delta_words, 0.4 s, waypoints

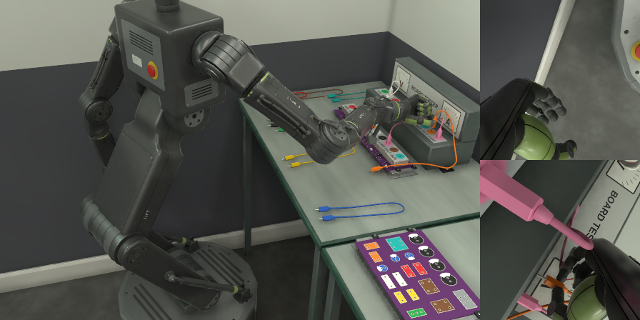R 593 743 1324, 93 17 -32, 31 7 95, 1, tips 19 35 107, 20 57 109, 7 45 62, -10 43 56, -22 42 51. L -523 1230 1412, -33 65 -68, 6 -71 -71, 36, tips 15 -21 124, 21 -72 126, 4 -73 125, -12 -73 122, -27 -75 109. Base. Camera 1668, 0 55 83, 100 1 0

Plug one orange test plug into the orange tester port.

R left 1 down 4 tipaway 1 close 1t500510495i501490494m500499501r500500500l501499501 L right 0 open 1t500500500i500500500m500499500r500500500l500499500
